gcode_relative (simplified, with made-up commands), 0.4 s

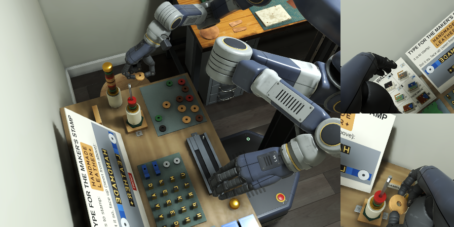R 503 -188 1059, 4 27 -96, 98 -18 0, 17, tips 17 25 106, 17 68 108, 7 45 64, -10 42 57, -22 41 52. L 421 320 1261, 25 -4 -97, -95 16 -26, 96, tips 15 12 123, 21 -106 124, 4 -106 125, -13 -107 122, -28 -104 102. Base. Camera 669 549 2022, -19 -50 -85, -94 35 0

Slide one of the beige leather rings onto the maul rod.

T1 G91 G1 X37.9 Y19.3 Z15.6 A0.1 B0.2 C-4.7 S2.2
T1 M100 (thumb) -0.9 -1.9 0.8
T1 M100 (index) 0.1 0.2 0.0
T1 M100 (middle) 0.0 0.1 -1.3
